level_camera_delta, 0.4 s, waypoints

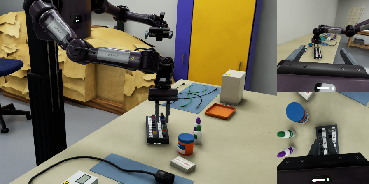R 101 473 1042, 0 95 -30, -100 0 1, 25. L 104 223 1507, -15 8 -98, -99 1 16, 110. Camera 555, 1 33 94, 100 -2 0

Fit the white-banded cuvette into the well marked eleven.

R510501512501500500500 L500500500500500500500
